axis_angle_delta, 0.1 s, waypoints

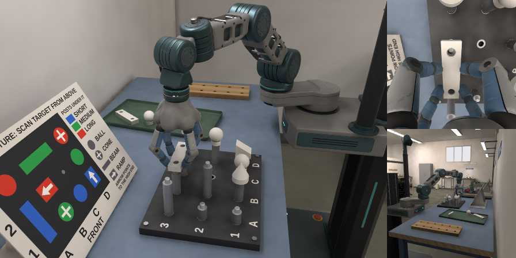R 466 485 114, 0 0 -100, -71 70 0, 45, tips 0 -33 157, 32 0 157, 0 32 157, -33 0 157. Base. Camera 296 1174 571, 16 -87 -47, -98 -18 0

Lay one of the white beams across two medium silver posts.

position: 0.0 0.0 -0.5; rotation: -0.32 -0.40 -0.86 0.6; gripper: 3.1; thumb: 0.0 1.1 -0.4; index: -1.6 0.0 -0.7; middle: 0.0 -1.7 -0.7; ring: 1.7 0.0 -0.6
base: 0.0 0.0 0.0
